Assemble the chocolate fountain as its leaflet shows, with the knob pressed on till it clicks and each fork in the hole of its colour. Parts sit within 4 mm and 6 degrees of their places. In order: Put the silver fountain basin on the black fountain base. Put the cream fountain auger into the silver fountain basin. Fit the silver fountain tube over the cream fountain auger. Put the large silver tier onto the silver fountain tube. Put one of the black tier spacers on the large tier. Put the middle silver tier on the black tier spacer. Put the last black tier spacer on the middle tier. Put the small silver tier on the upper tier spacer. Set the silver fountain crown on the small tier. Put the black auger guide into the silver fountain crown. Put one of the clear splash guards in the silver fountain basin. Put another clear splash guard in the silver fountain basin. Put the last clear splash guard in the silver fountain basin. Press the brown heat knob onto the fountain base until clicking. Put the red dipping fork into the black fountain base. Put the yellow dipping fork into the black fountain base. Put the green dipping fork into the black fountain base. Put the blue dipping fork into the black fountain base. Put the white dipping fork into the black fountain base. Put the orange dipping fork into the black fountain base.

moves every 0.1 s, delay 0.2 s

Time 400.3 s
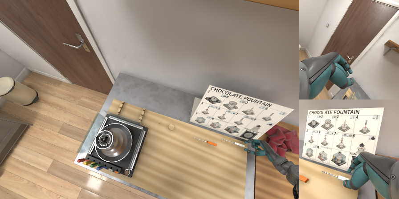C568 R646703254451586513530502595014t515526624i516567626m506544574r490540566e616614166 L378601234577534554557500418014t515468624i521439625m504439625r487439622e425619144 E500568

hold
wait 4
R501502500499500499500
R502504501499501499500
R503508502499502499500
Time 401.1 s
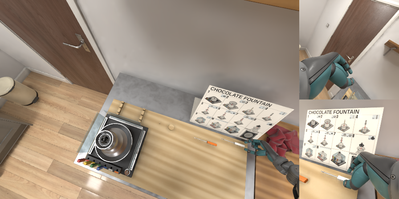C568 R646703254451586513530502595014t515526624i516567626m506544574r490540566e616615166 L378601234577534554557500418014t515468624i521439625m504439625r487439622e425619144 E500568

R503511502499503499500
R502514501
R502515501500502499500
R501513501
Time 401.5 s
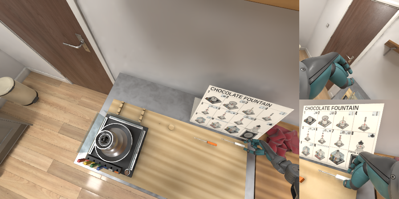C568 R647706254453587513532503595014t515526624i516567626m506544574r490540566e616616168 L378601234577534554557500418014t515468624i521439625m504439625r487439622e425619144 E500568

R500510500
hold
hold
hold
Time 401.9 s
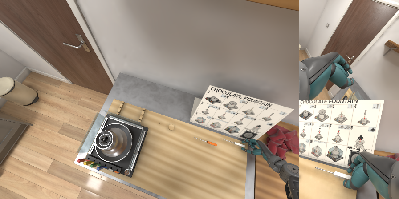C568 R648712255454588514534503594014t515526624i516567626m506544574r490540566e614619171 L378601234577534554557500418014t515468624i521439625m504439625r487439622e425619144 E500568

Rt500505500i500494500
R500500500
Rt500505500i500493500
R499500499t500505500i501492499
Rt500505500i501493500
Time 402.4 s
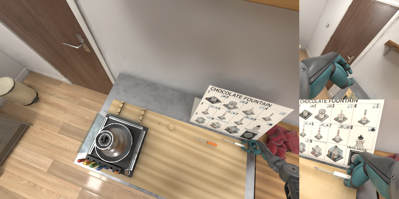C568 R648712255454588514534503594007t515530625i516562626m506544574r490540566e614619171 L378601234577534554557500418014t515468624i521439625m504439625r487439622e425619144 E500568

Rt500505500i501493500
R500499501t500503499i500496499
R500494500t500508497i501491496m500500498r500500498
R498488501500499500500t501514495i502487494m500500497r500500497
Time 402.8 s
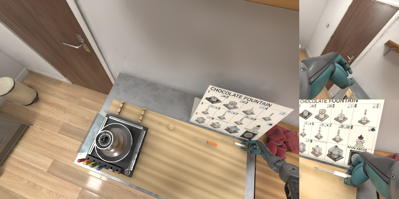C568 R648712254454588514534503594003t515533625i516557627m506544574r490540566e614619170 L378601234577534554557500418014t515468624i521439625m504439625r487439622e425619144 E500568

R490483506499495498500t501515495i502486494
R480481512498490496500t502515495i503485494m500500497r500500497e513482494
R471480517498486494500m500500497r500500497e516479497
R467479520499484492500m500500497e517479501
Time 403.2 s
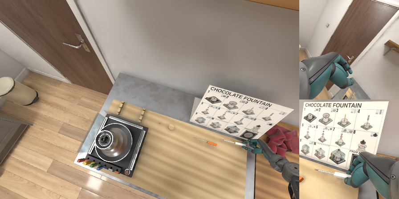C568 R645706256455589510529503596001t515534624i516556625m506544572r490540563e615616168 L378601234577534554557500418014t515468624i521439625m504439625r487439622e425619144 E500568

R463480520499483492500m500500497r500500497
R462481520500483493500
R461483519500483493500m500500497r500501497
R461484519501483492500
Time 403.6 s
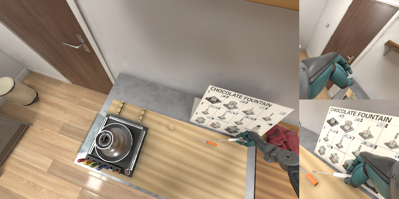C568 R630697264464593499505503600001t515534624i518556626m506544568r490540560e623607168 L378601234577534554557500418014t515468624i521439625m504439625r487439622e425619144 E500568

R460486519502483492500m500500497r500501498e517484518
R459488518502483493500
R458489517502483493500
R456491517503483493500m500501498r500501499
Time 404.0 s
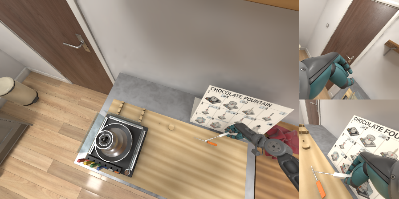C568 R613691273477597493480502598001t515534624i518556626m506544565r490541557e630600174 L378601234577534554557500418014t515468624i521439625m504439625r487439622e425619144 E500568

R455492517504483493500
R455493517504484493500
R455494516504484493500
R454495515505483494500t503514496r500501500e493523520
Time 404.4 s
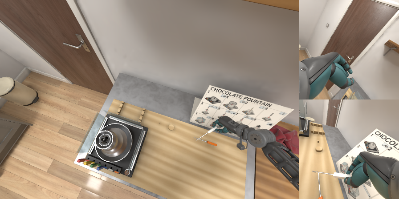C568 R592687281491599494453501588001t515534624i518556626m506545563r490542556e635599188 L378601235577534554557500418014t515468624i521439625m504439625r487439622e425619144 E500568

R453495515506483495500e489528518
R452495514506483495500e486530518
R453493514506483495500e484529519
R454493513507483495500
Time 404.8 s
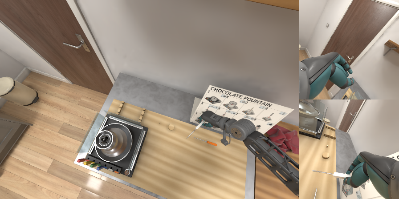C568 R575685287500600499434500575002t516534624i518556626m506545563r490543556e633606195 L378601234577534554557500418014t515468624i521439625m504439625r487439622e425619144 E500568

R454492512507483496500
R454490511507483497500
R455488510508484497500
R456486509508484497500t504515495
